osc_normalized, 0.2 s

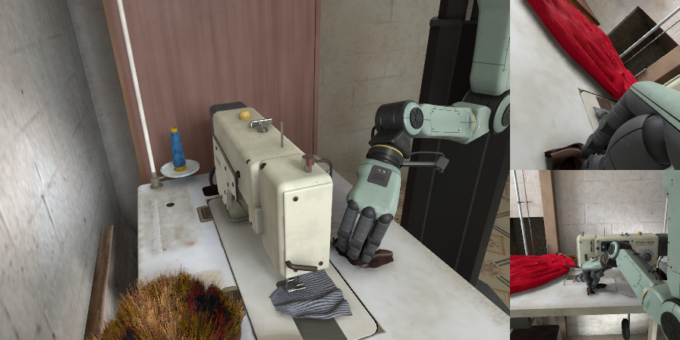R 488 -147 24, 21 -17 -96, 98 6 21, 0, tips 17 45 149, 27 60 150, 5 61 150, -16 58 146. Camera 1022 -60 449, -78 -44 -44, -47 88 -5

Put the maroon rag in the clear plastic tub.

[-0.054, -0.017, 0.187, 0.017, -0.046, 0.005, 1.00, 0.000, 0.000, 0.000, 0.000, 0.000, 0.000, 0.000, 0.000, 0.000, 0.000, 0.000, 0.000]
